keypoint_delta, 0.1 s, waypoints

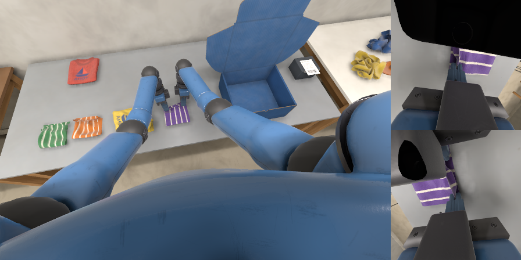R -71 770 503, -7 97 -25, -20 23 95, 3. L -166 772 473, 17 96 -20, 18 -23 -96, 3. Base. Camera 1594, 0 92 40, 100 0 0

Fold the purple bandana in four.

R501500499507493466492509537 L500500500507492464494509535 B500500500
